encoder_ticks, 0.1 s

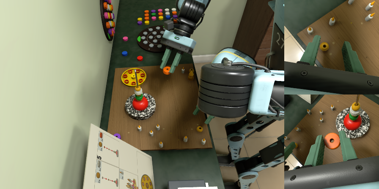R joints 94 46 -82 124 -118 56 30, 462 -62 1028, 41 55 -73, 80 -59 0, 29. L joints 111 -2 -122 121 66 -102 -11, 344 76 910, 50 44 -75, 67 -74 1, 42. Torso joints 476. Base. Camera 498 485 1535, 8 -64 -77, -100 -3 -8
3114,2567,1118,3464,701,2680,2387,29,3308,2029,659,3424,2804,893,1922,42,476,0,0,2048

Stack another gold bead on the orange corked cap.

3161,2493,1141,3388,723,2726,2423,1,3282,2017,639,3405,2805,882,1954,42,476,0,0,2048
